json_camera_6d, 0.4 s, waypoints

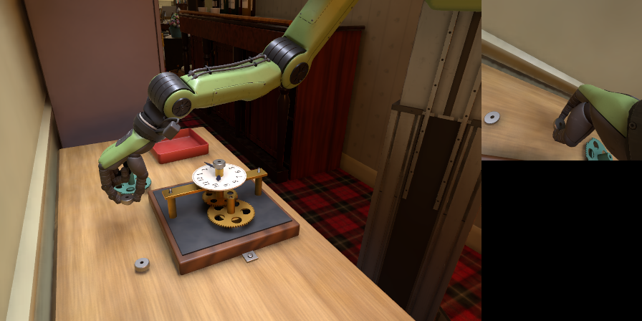R -227 72 641, -1 90 44, -98 7 -17, 10, tips 15 29 124, 15 62 125, 7 44 64, -10 42 57. Base. Camera 430, 1 -90 -44
{"arm": {"position": [-0.227, 0.072, 0.641], "rotation": [0.185, 0.435, -0.881, -0.983, 0.074, -0.170], "gripper": 0.010, "thumb": [0.015, 0.029, 0.124], "index": [0.015, 0.062, 0.125], "middle": [0.007, 0.044, 0.064], "ring": [-0.010, 0.042, 0.057]}, "base": [0.000, 0.000, 0.000]}

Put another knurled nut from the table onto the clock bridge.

{"arm": {"position": [-0.187, 0.037, 0.620], "rotation": [0.246, 0.431, -0.868, -0.969, 0.103, -0.223], "gripper": 0.000, "thumb": [0.016, 0.043, 0.120], "index": [0.017, 0.049, 0.121], "middle": [0.007, 0.044, 0.064], "ring": [-0.010, 0.043, 0.056]}, "base": [0.000, 0.000, 0.000]}
